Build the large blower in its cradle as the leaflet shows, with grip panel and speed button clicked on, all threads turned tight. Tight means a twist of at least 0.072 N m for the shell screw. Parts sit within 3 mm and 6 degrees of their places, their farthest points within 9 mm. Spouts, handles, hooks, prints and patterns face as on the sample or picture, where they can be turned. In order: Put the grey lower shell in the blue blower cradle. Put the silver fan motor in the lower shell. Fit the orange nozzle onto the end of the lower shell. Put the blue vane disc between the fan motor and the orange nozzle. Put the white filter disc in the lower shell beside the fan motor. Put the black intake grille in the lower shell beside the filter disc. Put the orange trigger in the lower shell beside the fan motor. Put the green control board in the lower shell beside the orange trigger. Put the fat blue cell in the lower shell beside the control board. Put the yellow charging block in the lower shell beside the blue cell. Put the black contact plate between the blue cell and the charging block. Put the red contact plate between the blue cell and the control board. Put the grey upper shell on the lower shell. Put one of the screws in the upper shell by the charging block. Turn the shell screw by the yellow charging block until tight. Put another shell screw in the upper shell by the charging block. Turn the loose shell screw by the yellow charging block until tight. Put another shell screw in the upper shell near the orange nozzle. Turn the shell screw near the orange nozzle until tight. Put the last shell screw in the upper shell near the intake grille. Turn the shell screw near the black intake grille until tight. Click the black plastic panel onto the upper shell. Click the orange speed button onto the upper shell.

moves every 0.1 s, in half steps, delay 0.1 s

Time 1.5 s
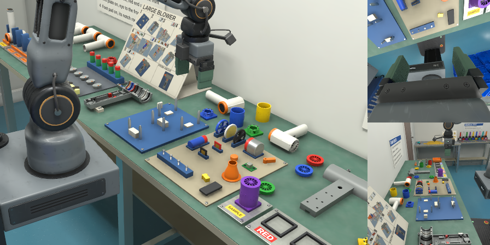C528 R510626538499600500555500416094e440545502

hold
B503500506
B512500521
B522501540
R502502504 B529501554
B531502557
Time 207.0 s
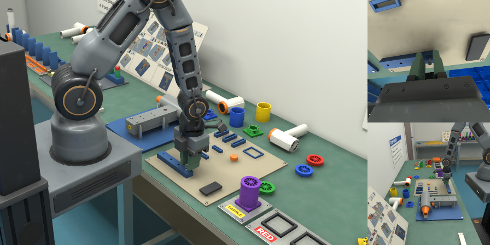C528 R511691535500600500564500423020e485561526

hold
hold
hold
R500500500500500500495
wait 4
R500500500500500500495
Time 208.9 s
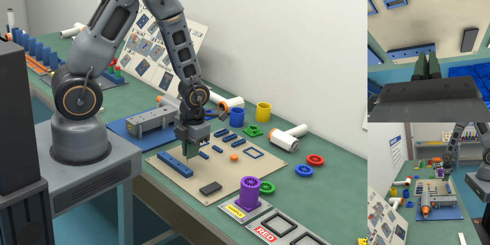C528 R511680536500600500564500424008e475554523

R506454583
R508478601
R510496607
R510502609
R508502609500502500500
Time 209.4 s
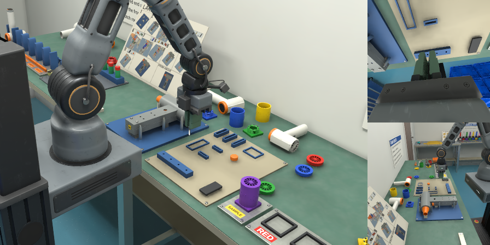C528 R512669558500600500565500424008e469552529

R508502611
R508502611
R508502609
R510502609
R510504609
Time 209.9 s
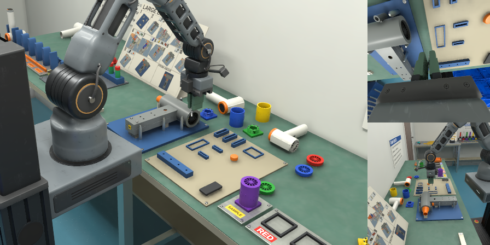C528 R514669587500600499564499423008e472560544

R508506603
R507508595
R506516575
R505524546
R502522522
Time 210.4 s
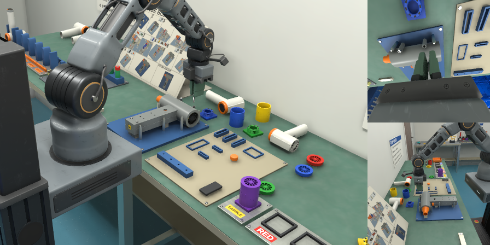C528 R516671613500600499564499423008e475572558

R501512508
hold
hold
R500500498
R500502498
R502508498
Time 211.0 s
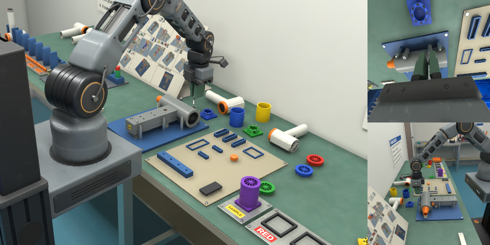C528 R516674616500600499564500423008e476575560

R502512498
R500512498
R500508500
hold
hold
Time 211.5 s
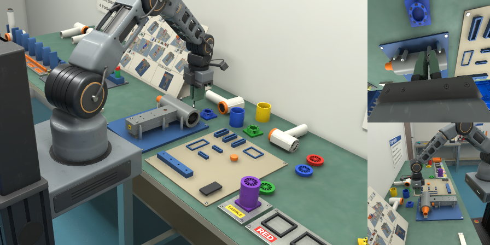C528 R516677616500600499564500423008e477576561

hold
R500510500
R500518500
R500522500
R500520498
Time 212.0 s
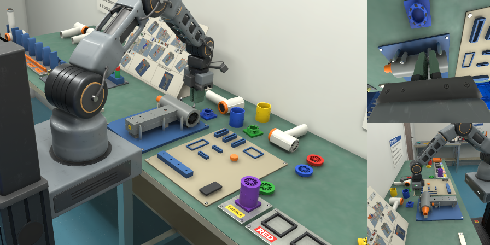C528 R516679616500600499564500423008e477577562

R500516498
R500510500
hold
hold
R500502500
hold
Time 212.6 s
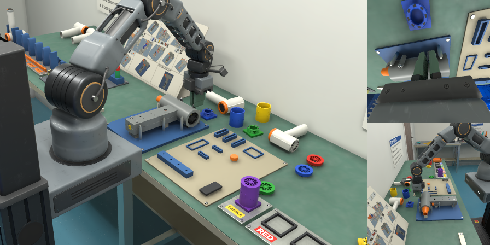C528 R516682616500600499564500423008e478579563

R500502500500500500540
R500502500500500500540
R500502500500500500540
R500502500500500500540
R500502500500500500540
R500500500502500500540
R500500500502500500540
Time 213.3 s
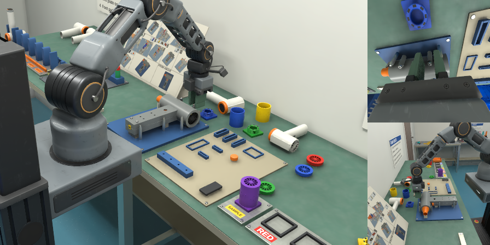C528 R516683616500600499564500423027e478579563

R500500500500500500540
R500500500500500500540
R500498500500500500540
R500498500500500500534
hold
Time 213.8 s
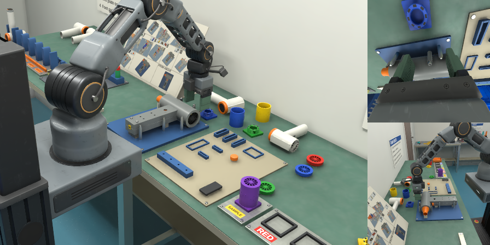C528 R516682616500600500564500423072e478579563

hold
hold
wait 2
R500498500500498500500
R498488498500490500500
R496478496500480500500
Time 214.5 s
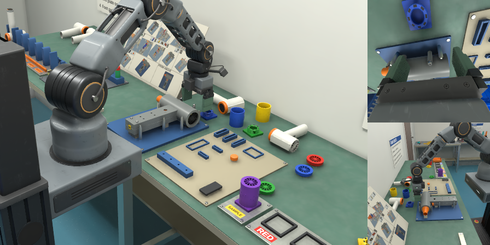C528 R516682616500600500564500423093e478578562

R492482493500458500500
R487494491498438500500
R485500489498424498500
R485500489500420498500
R485500487500418500500
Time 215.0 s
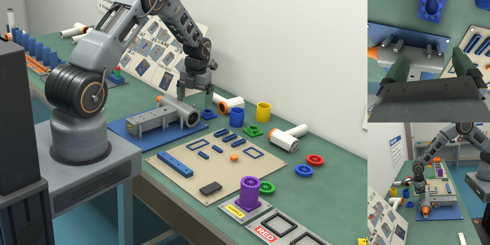C528 R514679614500600500591500460093e476575561

R485500489498416500500
R483500489498414500500
R483500489500414500500
R483500487500416500500
R483500487500418498500
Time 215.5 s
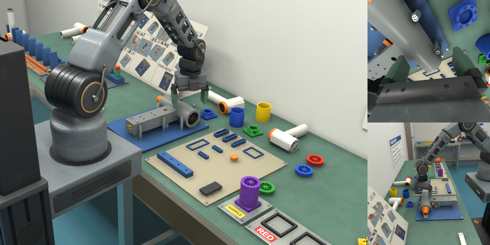C528 R509679611500600500593500537093e474572559

R485500489500424498500
R487502491500434500500
R492514495500458500500
R496524498500480500500
R498520498
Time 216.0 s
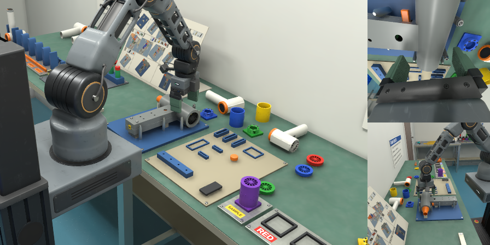C528 R506680608501600501553499585093e472570558

R500506500500498500500
hold
hold
R497500488
R498502476
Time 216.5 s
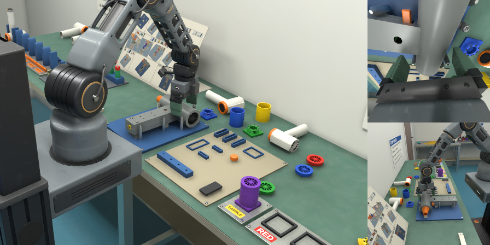C528 R506683608501600501550499587093e473571559

R512502475
R524504470
R533504464
R535502466
R523500484
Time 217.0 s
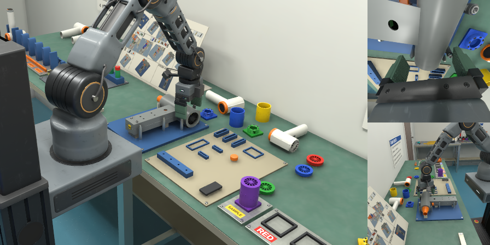C528 R511683604502600502549497587094e475570556

R506498506
R470498530
R439500540
R451502514
R485500485
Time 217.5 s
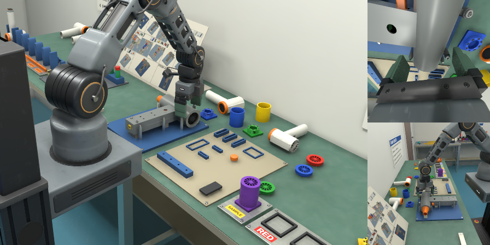C528 R507683607501600501550499587093e474571558

R516502473
R528504468
R533504464
R535502466
R525500484
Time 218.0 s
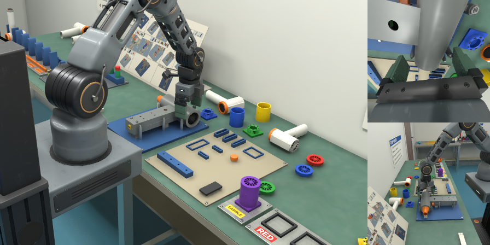C528 R511683604502600502549497587094e475570556

R506498506
R470498528
R441500538
R453500515
R485500485
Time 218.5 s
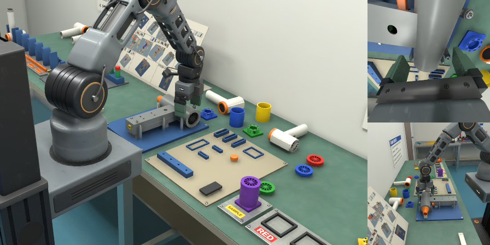C528 R507683607501600501550499587093e474571558

R516502473
R529504466
R535504464
R535504466
R525500484
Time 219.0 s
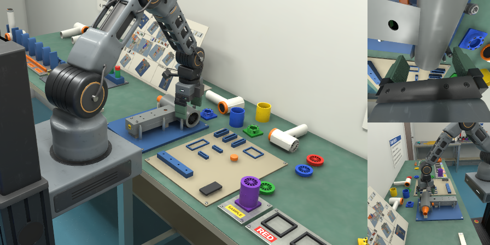C528 R511683604502600502549497587094e475570556

R506498506
R470498530
R441500538
R453500513
R485500485
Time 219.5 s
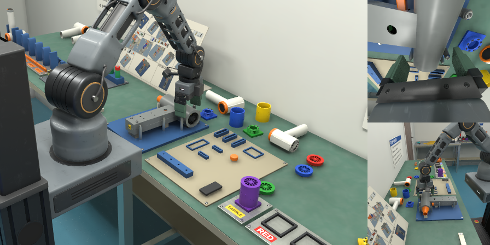C528 R507683607501600501550499587093e474571558

R516502473
R529504466
R535504464
R535504466
R523500484
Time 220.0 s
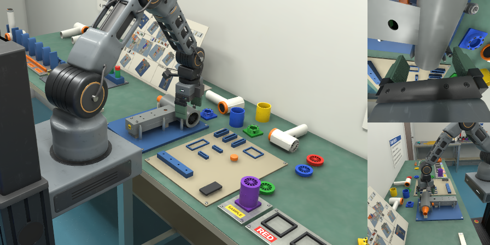C528 R511683604502600502549497587094e475570556

R506498506
R470498528
R441500538
R453500515
R487500485
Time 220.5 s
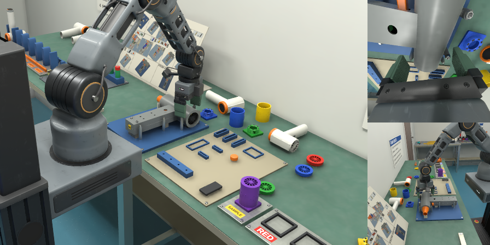C528 R507683607501600501550499587093e474571558

R516502473
R529504466
R535504464
R535504466
R525500484
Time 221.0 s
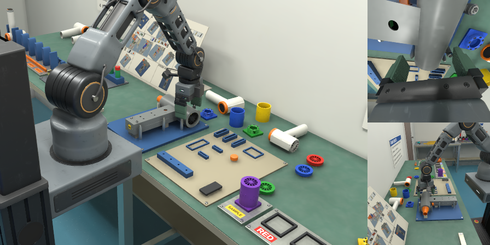C528 R510683604502600502549497587094e475570556

R506498506
R470498528
R441500538
R453500515
R485500485
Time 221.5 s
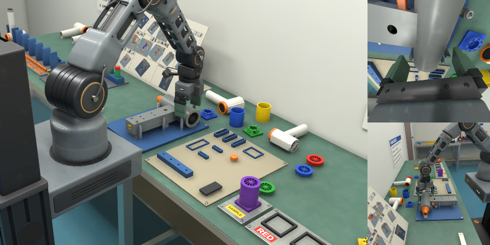C528 R507683607501600501550499587093e474571558

R516502473
R528504468
R535504464
R535504466
R525500484
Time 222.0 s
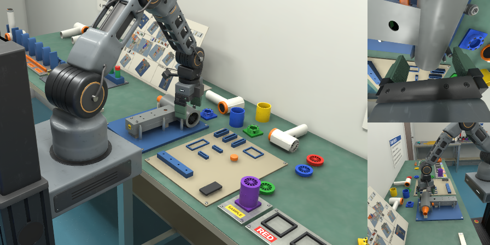C528 R510683604502600502549497587094e475570556

R506498506
R470498528
R441500538
R453500515
R485500485
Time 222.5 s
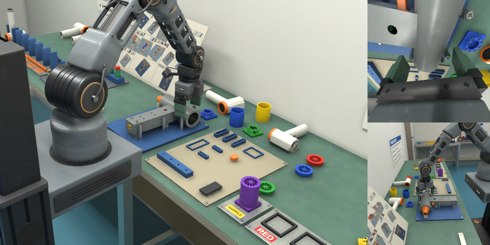C528 R507683607501600501550499587093e474571558

R516502473
R531504466
R537504463
R537504467
R523500486
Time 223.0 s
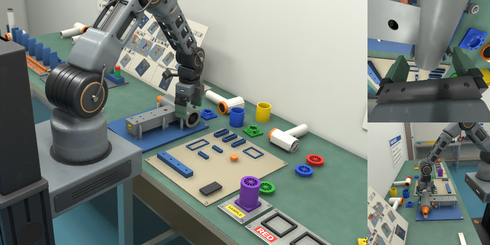C528 R511683604502600502549497587094e475570556

R506498506
R470498528
R441500538
R453500515
R483500487
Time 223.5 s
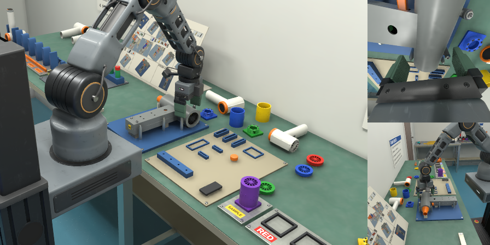C528 R507683607501600501550499587093e474571558

R499502482
hold
hold
R514502479
R530504468
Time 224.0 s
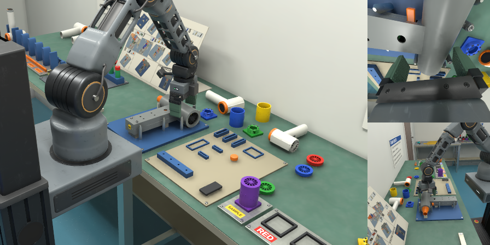C528 R505683606502600502549497587094e472569558

R541504461
R537504465
R523500484496504502500
R512496503
R497484512
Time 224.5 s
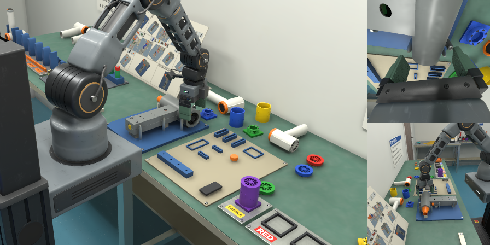C528 R513683602501600502550498587093e477571556

R489476513
R490482505
hold
hold
R502500500
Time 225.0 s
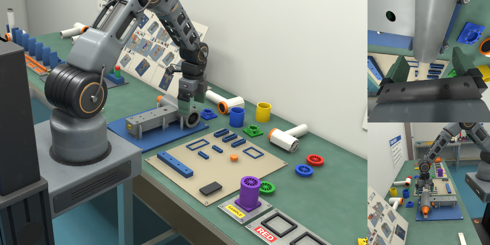C528 R512679604501600501550499586093e475569556

R502498500500502500495
R502500504500512500500
R503500508500526500500
R503500512500542500500
R505500516500552500495
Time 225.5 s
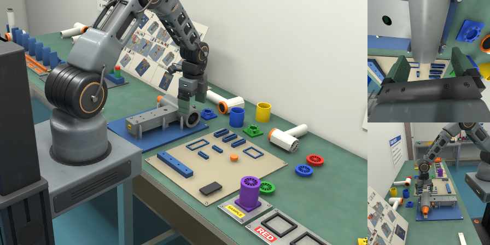C528 R512679605501600501559499581088e475570556

R507500519500560502500
R506500521500564502495
R504500520500566500500
R504500522500568500495
R506500521500568502500
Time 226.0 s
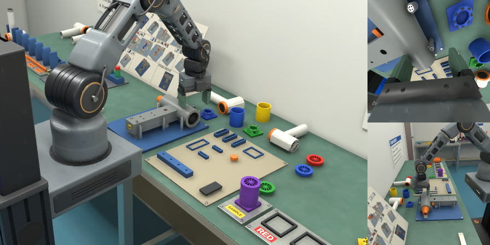C528 R514679610501600500593500536078e476573559

R506500521500566502495
R506500521500562500500
R505500518500556500495
R503502514502544500500
R501506508502530500495
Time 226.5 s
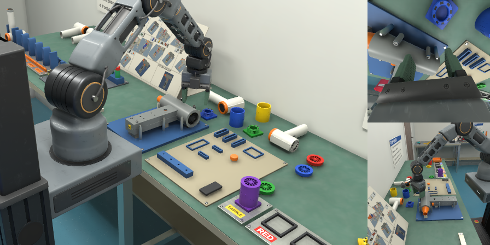C528 R515679616500600499597500477063e477577562

R502514504500516500500
R502520502500506500495
R500514500
R500512498500500500495
hold
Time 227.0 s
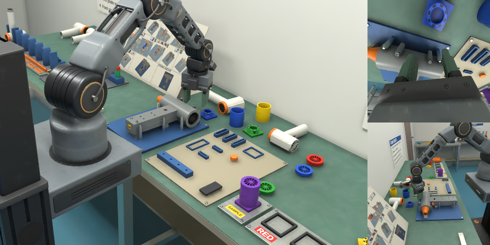C528 R515681617499600500593501463053e478579563

R504510498498500498495
hold
R502508498500498498495
hold
R502506496500498498495
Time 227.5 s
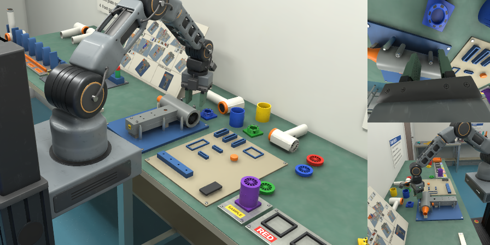C528 R515682618498600499593501462039e478579563

hold
R502504498498500498495
hold
R502504498500498498495
R502504498500498498471
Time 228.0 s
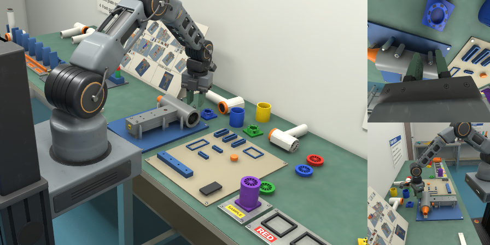C528 R515682617499600499593501462029e478579563

hold
hold
hold
R502498500500502500500
R504498498500518500500
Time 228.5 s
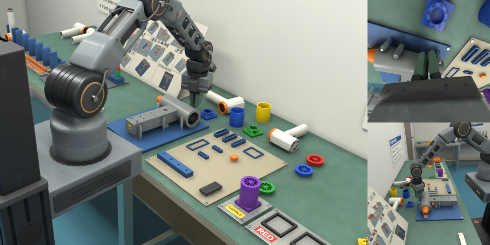C528 R516683617499600499593500463007e478579563

R506498498500538500500
R506500496500548500500
R506500496500548498500
R506500496500550498500
R506500494500550500500
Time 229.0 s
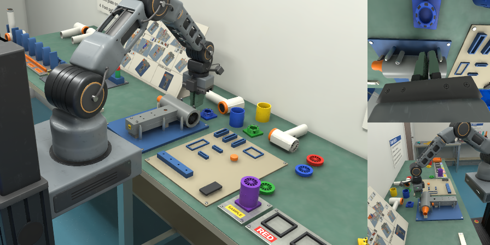C528 R517683617499600499576500436007e478579563

R504500494500550500500
R504500494500550500500
R502500494500550500500
R502500494500550500500
R502500494500548500500
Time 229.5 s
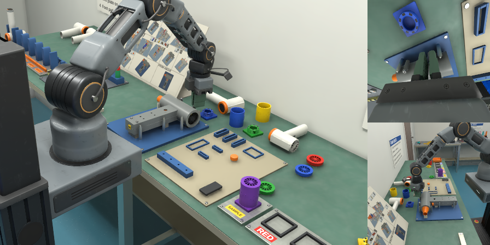C528 R518683615499600499539500408008e479579562

R502500494500546500500
R500500496500532500500
hold
hold
R500500500500500500510
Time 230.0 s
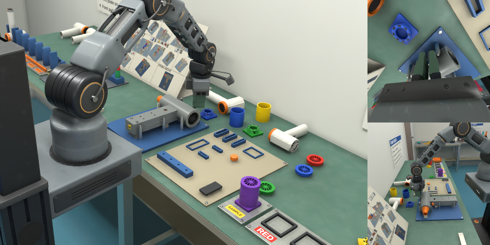C528 R518683614499600500507500400007e479579562

R500500498500500500507
hold
hold
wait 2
R500498500
R500490500
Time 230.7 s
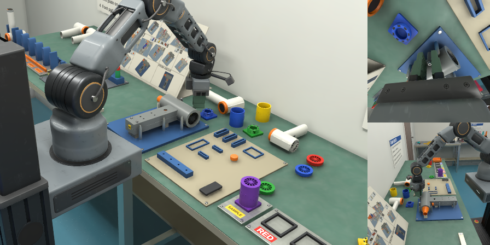C528 R518683614499600500507500400014e479578562

R500480500
R500476500
R500480500
R500488500
hold
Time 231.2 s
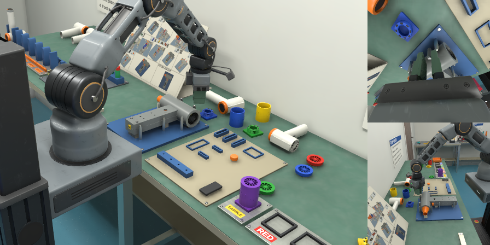C528 R518678614499600500507500400014e478576560

hold
hold
R501498492500498500530
R501494482500496500500
R503494462500494500500
R504496444500490500500
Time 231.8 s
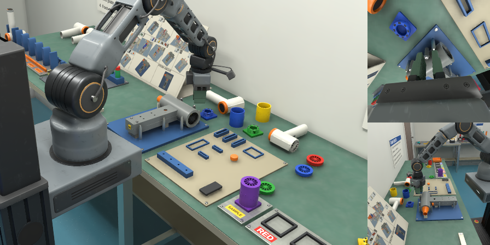C528 R518677611499600500509500400021e478575559

R506496422500486500500
R507498408498484500500
R505500400498482500500
R506500398500482500500
R508500396500482500500
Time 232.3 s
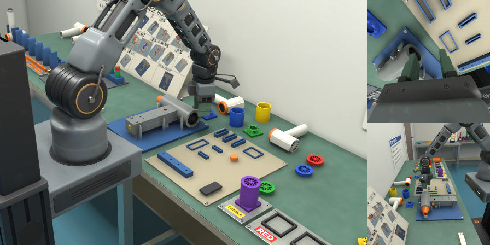C528 R520676588499600500524500403044e478566548

R508500396500482500500
R506500398500482500500
R506498398498482500500
R508498398498482500500
R508500398498482500500
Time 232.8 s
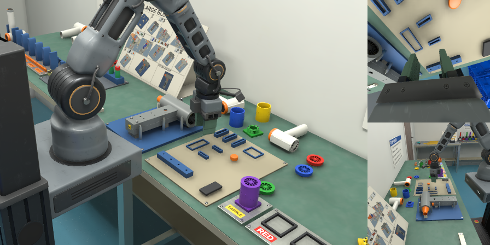C528 R522676560499600500540500408044e478559534

R508502398498482500500
R508500398500482500500
R508500398500482500500
R508502396498482500500
R507512402498482500500
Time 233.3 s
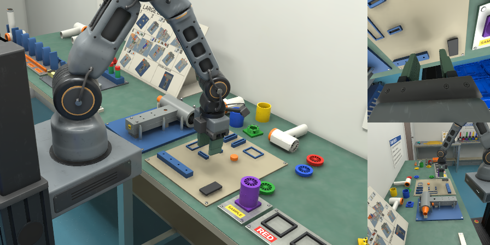C528 R524676532499600501555501417044e479556521

R507526410498484500500
R507548436498488500500
R505562464
R503558486500498500500
R502542496
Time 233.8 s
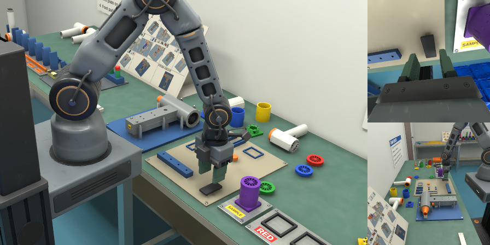C528 R525687515499600500564501423044e487560513

R500522500
R500508502
hold
hold
R500510500
